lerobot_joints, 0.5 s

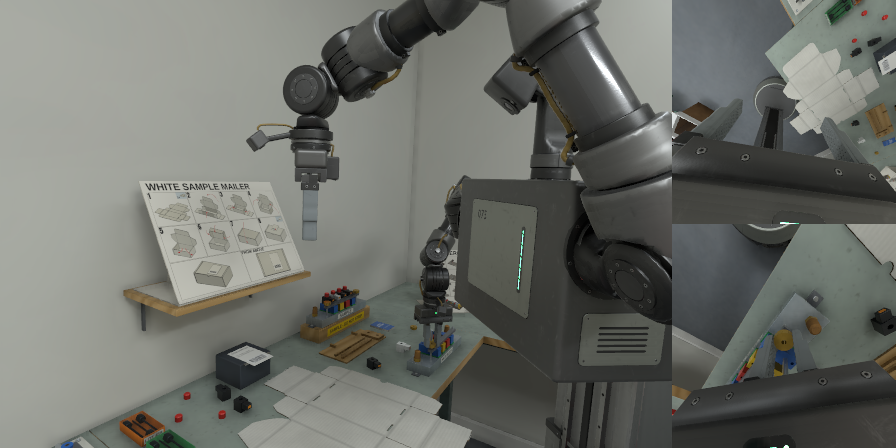R joints 67 116 -132 131 -31 -26 166, 51 -525 89, -1 0 -100, 98 17 -1, 24. L joints 155 -6 -135 96 -27 59 -160, 457 9 522, 0 0 -100, 0 -100 0, 110. Torso joints 838. Camera 467 640 605, -8 -99 -12, -100 8 3
{"right_j1.pos": 67.5, "right_j2.pos": 116.0, "right_j3.pos": -132.0, "right_j4.pos": 130.7, "right_j5.pos": -31.0, "right_j6.pos": -26.3, "right_j7.pos": 165.6, "right_grip.pos": 22, "left_j1.pos": 154.6, "left_j2.pos": -6.2, "left_j3.pos": -135.0, "left_j4.pos": 95.8, "left_j5.pos": -27.0, "left_j6.pos": 58.9, "left_j7.pos": -159.8, "left_grip.pos": 100, "t1.pos": 837.6}

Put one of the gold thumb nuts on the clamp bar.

{"right_j1.pos": 67.5, "right_j2.pos": 116.0, "right_j3.pos": -132.0, "right_j4.pos": 130.7, "right_j5.pos": -31.0, "right_j6.pos": -26.3, "right_j7.pos": 165.5, "right_grip.pos": 33, "left_j1.pos": 154.6, "left_j2.pos": -6.2, "left_j3.pos": -135.0, "left_j4.pos": 95.8, "left_j5.pos": -27.0, "left_j6.pos": 58.8, "left_j7.pos": -159.8, "left_grip.pos": 100, "t1.pos": 837.6}
